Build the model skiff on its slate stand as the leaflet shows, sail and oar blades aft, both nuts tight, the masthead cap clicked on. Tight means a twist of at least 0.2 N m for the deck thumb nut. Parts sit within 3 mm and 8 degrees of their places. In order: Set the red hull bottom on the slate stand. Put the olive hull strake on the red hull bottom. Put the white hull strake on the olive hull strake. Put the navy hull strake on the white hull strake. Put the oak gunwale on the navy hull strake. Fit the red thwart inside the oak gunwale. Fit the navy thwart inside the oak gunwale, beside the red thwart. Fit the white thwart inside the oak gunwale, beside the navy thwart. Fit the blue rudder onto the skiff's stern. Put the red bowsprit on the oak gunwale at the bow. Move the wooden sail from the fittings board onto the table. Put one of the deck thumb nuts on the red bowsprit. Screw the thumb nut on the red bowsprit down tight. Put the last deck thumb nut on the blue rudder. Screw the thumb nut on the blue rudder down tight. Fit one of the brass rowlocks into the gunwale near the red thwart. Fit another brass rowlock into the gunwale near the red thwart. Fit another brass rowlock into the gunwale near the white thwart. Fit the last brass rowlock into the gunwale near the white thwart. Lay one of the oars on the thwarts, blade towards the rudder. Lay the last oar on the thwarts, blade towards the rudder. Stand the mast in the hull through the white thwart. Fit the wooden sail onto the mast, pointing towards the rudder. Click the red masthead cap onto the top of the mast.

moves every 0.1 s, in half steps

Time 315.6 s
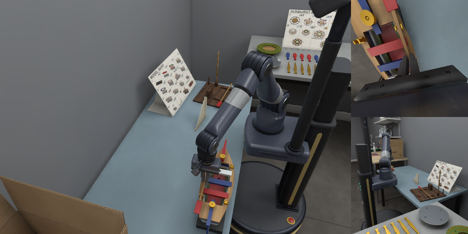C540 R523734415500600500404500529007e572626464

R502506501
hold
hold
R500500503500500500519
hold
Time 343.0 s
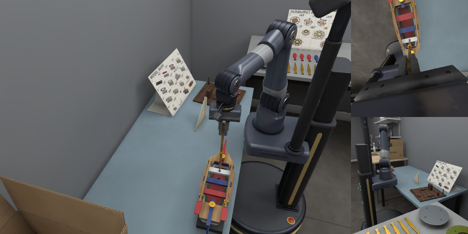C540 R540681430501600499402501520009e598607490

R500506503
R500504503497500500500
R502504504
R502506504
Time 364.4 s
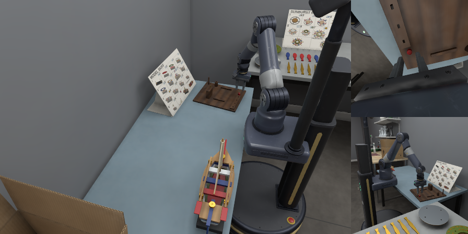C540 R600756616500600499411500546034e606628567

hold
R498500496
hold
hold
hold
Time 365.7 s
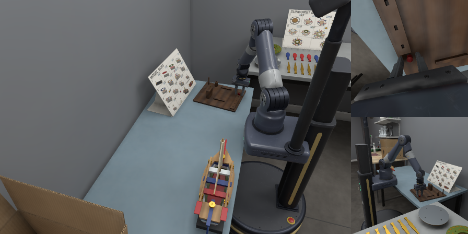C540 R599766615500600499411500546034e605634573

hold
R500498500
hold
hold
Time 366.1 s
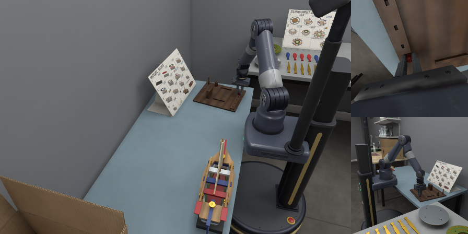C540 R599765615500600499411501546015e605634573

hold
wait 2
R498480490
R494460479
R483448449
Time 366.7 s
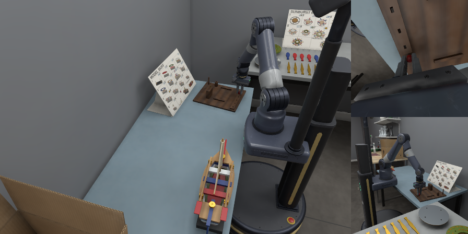C540 R599760612500600499411500546015e605630569

R474444420
R468444399
R465448391500500500500
R463448386
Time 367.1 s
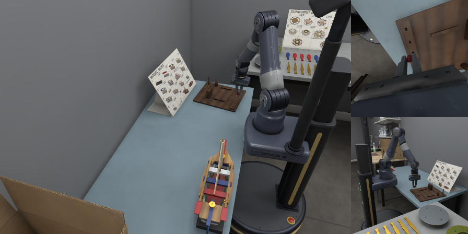C540 R591748590500600500411500546015e603617552

R463450386
R465450388
R465450388
R464450385
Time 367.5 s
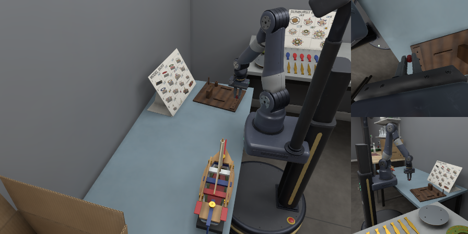C540 R584737566501600500411500546015e604608529

R463450386
R463450386
R465450388
R465450391
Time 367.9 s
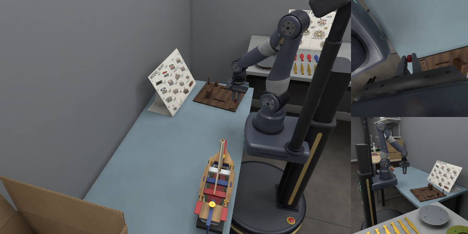C540 R576726541501600501411500546015e615604505

R465450388498500499500
R463452389
R463450389
R462450388
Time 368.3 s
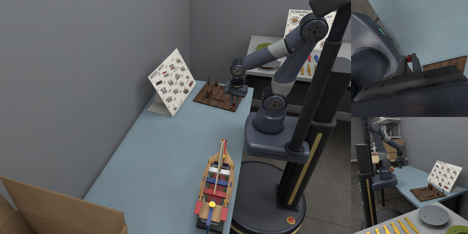C540 R568715517502600502411501546015e633606501

R462450388
R462450388
R462448388
R462450388
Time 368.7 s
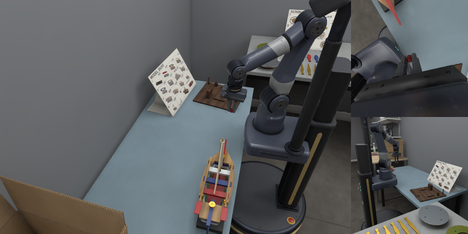C540 R561704493501600502411500545015e633606510

R462450388
R462448385
R462448385
R463450386
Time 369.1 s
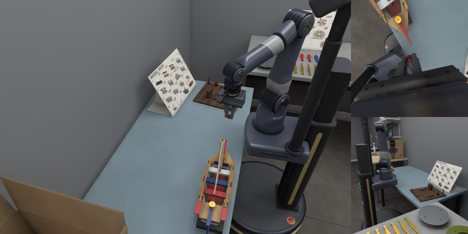C540 R553694469502600502411500546015e621604510

R463450386
R462448385500498500500
R463450389
R465454393
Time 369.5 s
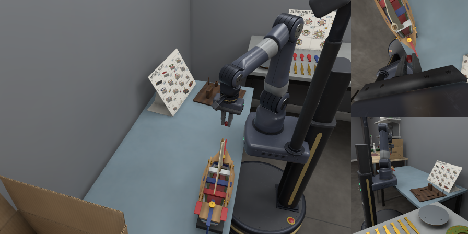C540 R545683444501600503411500545015e607605500

R466462399
R474480420
R482498445
R491506471
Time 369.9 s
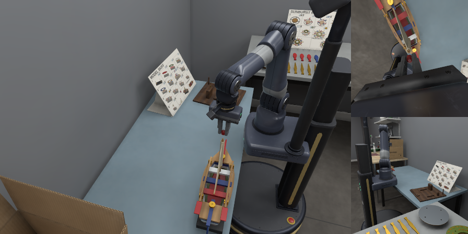C540 R540680429502600502411500545015e597607489

R497508492
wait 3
R502500501
hold
R502500504
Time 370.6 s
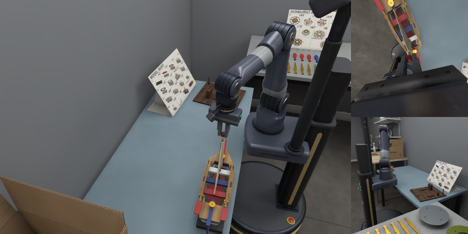C540 R540681428501600502411500545015e597608488

hold
hold
hold
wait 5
R503510503
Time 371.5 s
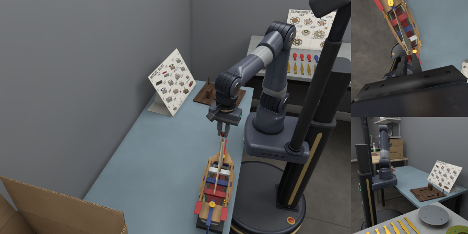C540 R540681428501600502411500545015e597608488

R503520503
R503518503
R502512501
R502510501
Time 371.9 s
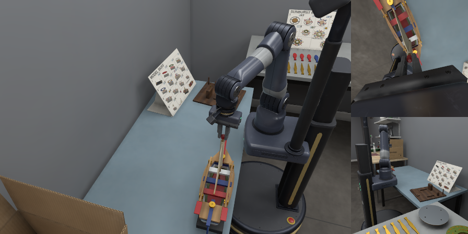C540 R540685428501600502411500545015e597608487

R502512504
hold
hold
R500498500
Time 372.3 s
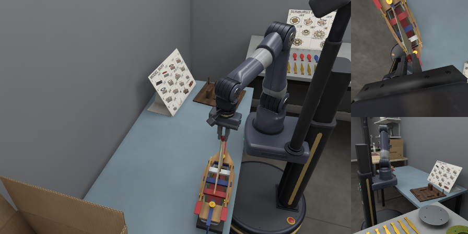C540 R540686429501600502411500545015e596608487

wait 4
R500498503
hold
hold
hold
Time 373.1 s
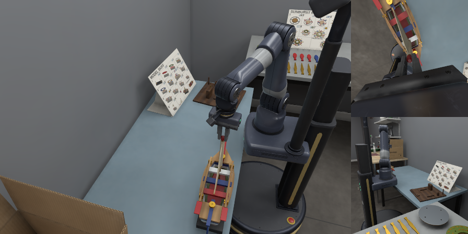C540 R540686429501600502411500545015e596608487

R500502503
R500504503
R502508501
R503508503
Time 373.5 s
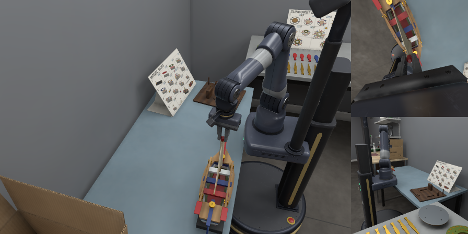C540 R540687429501600502411500545015e596608487

R502510504
R500514503
hold
R503510503
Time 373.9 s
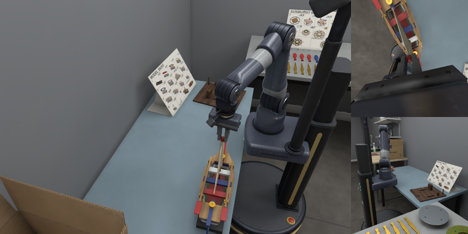C540 R540688429501600502411500545015e596608487

R503504503
R502498504
R500494503
R500490503
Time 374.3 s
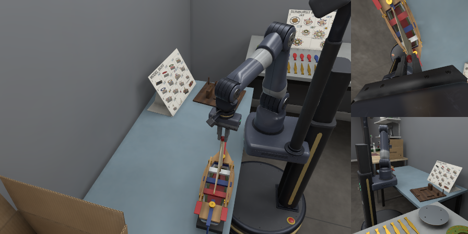C540 R540687429501600502411500545015e596608487

hold
hold
R502498501
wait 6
R503500505496500502500
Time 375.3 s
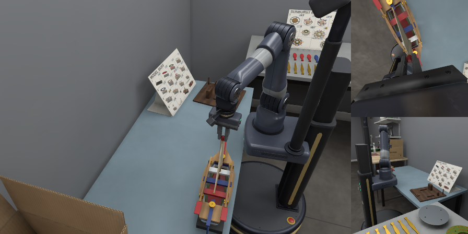C540 R540686429501600502411500545015e596608487

R503502508492500503500
R502502507
R500502503
R502504501
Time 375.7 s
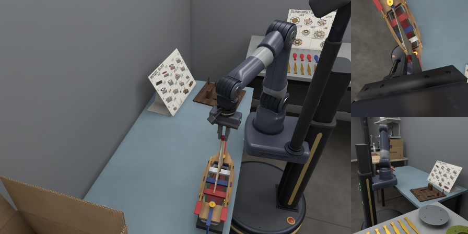C540 R540687429500600499411501545015e598607489

hold
hold
hold
R500500503500500500525
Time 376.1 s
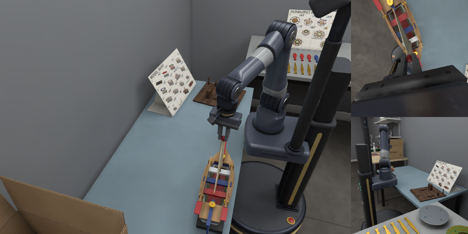C540 R540687429500600499411500545015e598607489

hold
hold
hold
R502498501
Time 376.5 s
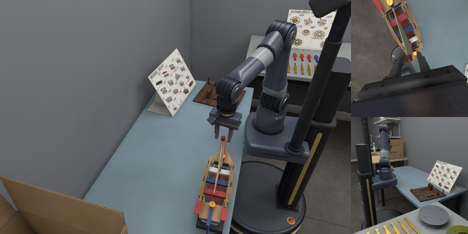C540 R540688429500600499411500545040e598607489

hold
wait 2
R500476503500500500540
R498452506
R486436517
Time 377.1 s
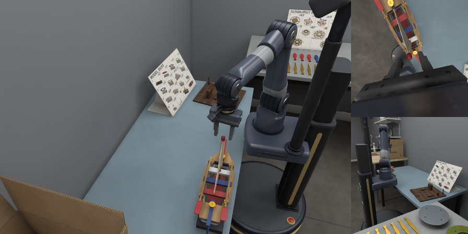C540 R540682430500600499411500545052e599607490

R471434531
R453452549
R440472564
R436486569
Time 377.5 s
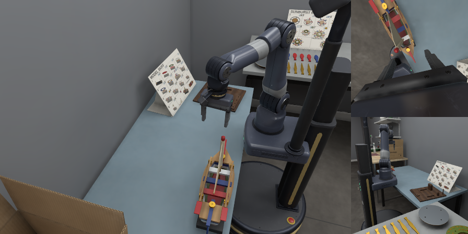C540 R530672439500600498411501545080e597607493

R437488567
R442488561
R451488550
R470492532
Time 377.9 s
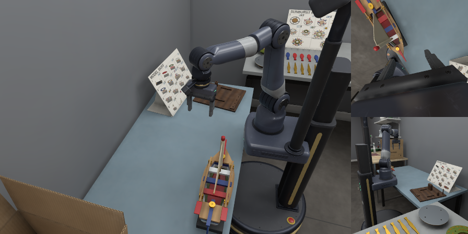C540 R518670452500600498411501545080e592608494

R484496518
hold
hold
hold
R500498503
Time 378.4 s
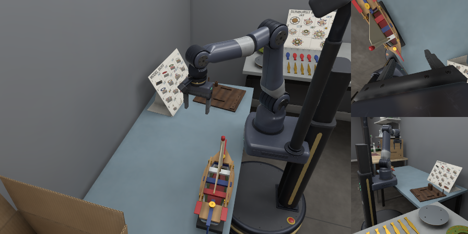C540 R516669454500600499411501545080e591608494

hold
hold
hold
hold
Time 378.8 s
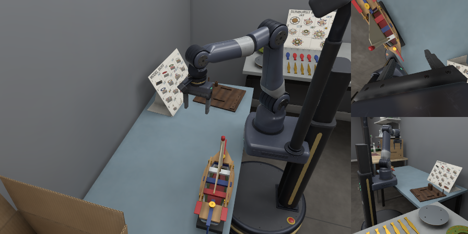C540 R515669454500600499411501545080e591608494

hold
hold
hold
hold
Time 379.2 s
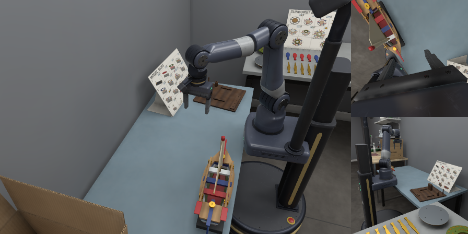C540 R515669454500600499411501545080e591608494

done
